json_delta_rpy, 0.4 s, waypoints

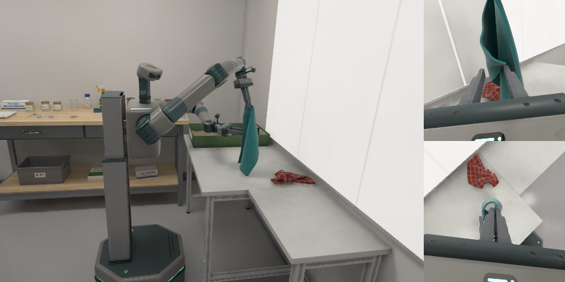R 659 -18 1203, 23 -31 -92, -80 -60 0, 3. L 660 7 1031, 78 -62 0, -62 -78 0, 45. Base. Camera 79 -1640 1536, 21 93 -31, 98 -20 4

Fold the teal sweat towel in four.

{"right": {"position": {"x": 0.0, "y": -0.1, "z": 0.1}, "rotation": {"roll": 0.0, "pitch": 0.0, "yaw": -0.2}, "grip": 0.00}, "left": {"position": {"x": 0.0, "y": 0.0, "z": 0.1}, "rotation": {"roll": 0.1, "pitch": 0.0, "yaw": -0.1}}}
